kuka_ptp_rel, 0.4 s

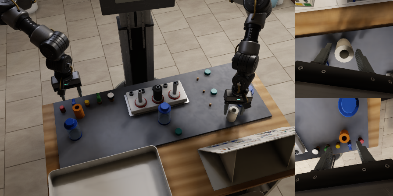R joints 109 46 -124 108 -67 6 -36, 495 -352 189, 0 0 -100, 11 -99 0, 62. L joints 91 32 -126 71 -49 8 -60, 629 351 68, 13 -3 -99, -24 -97 0, 62. Torso joints 850. Base. Camera 1305 -131 1200, -59 8 -81, 16 99 -3

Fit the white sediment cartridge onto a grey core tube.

R: PTP_REL {A1 0.01, A2 -0.06, A3 0.01, A4 -0.08, A5 -0.03, A6 0.07, A7 -0.02}
L: PTP_REL {A1 -1.21, A2 0.27, A3 2.17, A4 -0.90, A5 -1.29, A6 -0.72, A7 -1.36}
